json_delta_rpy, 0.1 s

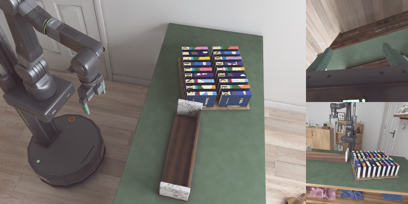R 501 -79 359, 0 0 -100, 0 100 0, 110. Base. Camera 1031 -603 1281, -27 54 -80, 90 44 0

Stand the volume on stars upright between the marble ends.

{"arm": {"position": {"x": 0.1, "y": 0.3, "z": 0.0}}, "base": {"forward": 18.2, "left": 22.7, "turn_left": 0.8}}
